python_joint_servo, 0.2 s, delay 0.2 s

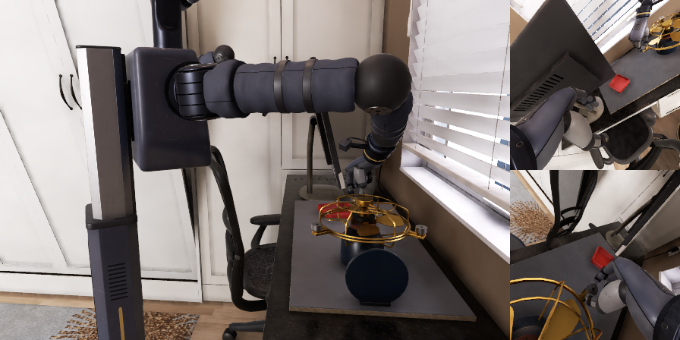R joints 96 52 -115 99 120 -41 -52, 535 -177 143, 0 0 -100, 18 98 0, 10, tips 16 30 124, 15 64 126, 7 45 63, -10 43 55, -22 42 51. L joints 98 80 -70 136 93 -75 29, 421 239 360, -1 1 -100, -87 50 1, 56, tips 15 -11 124, 23 -83 125, 7 -82 125, -10 -40 66, -21 -39 60. Torso joints 711. Base. Camera -117 -932 454, 41 88 -23, 91 -42 -2
right.servo_j([1.670, 0.912, -2.000, 1.721, 2.093, -0.716, -0.910])
right.gripper.move(0.010)
right.move_thumb(0.016, 0.030, 0.124)
right.move_index(0.015, 0.064, 0.126)
right.move_middle(0.007, 0.045, 0.063)
right.move_ring(-0.010, 0.043, 0.055)
right.move_little(-0.022, 0.042, 0.051)
left.servo_j([1.704, 1.399, -1.217, 2.381, 1.616, -1.312, 0.510])
left.gripper.move(0.056)
left.move_thumb(0.015, -0.011, 0.124)
left.move_index(0.023, -0.083, 0.125)
left.move_middle(0.007, -0.082, 0.125)
left.move_ring(-0.010, -0.040, 0.066)
left.move_little(-0.021, -0.039, 0.060)
torso.move(0.711)
base.move(0.000, 0.000, 0.000)

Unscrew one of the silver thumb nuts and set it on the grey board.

right.servo_j([1.550, 0.685, -1.845, 1.365, 2.270, -1.324, -1.751])
right.gripper.move(0.000)
right.move_thumb(0.016, 0.042, 0.121)
right.move_index(0.017, 0.050, 0.122)
right.move_middle(0.007, 0.044, 0.063)
right.move_little(-0.021, 0.041, 0.051)
left.servo_j([1.695, 1.406, -1.223, 2.387, 1.607, -1.302, 0.509])
left.move_thumb(0.015, -0.012, 0.124)
left.move_middle(0.007, -0.083, 0.125)
left.move_ring(-0.010, -0.040, 0.067)
torso.move(0.715)
